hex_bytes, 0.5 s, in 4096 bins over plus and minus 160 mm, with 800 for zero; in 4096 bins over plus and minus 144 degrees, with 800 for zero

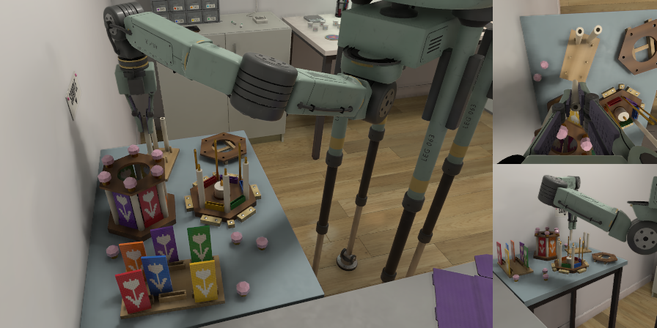R -255 451 796, -1 100 0, 98 1 21, 10. Base. Camera 617, 0 59 81, 100 1 0

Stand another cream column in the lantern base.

520DAF4D98138025FAFFF800800800
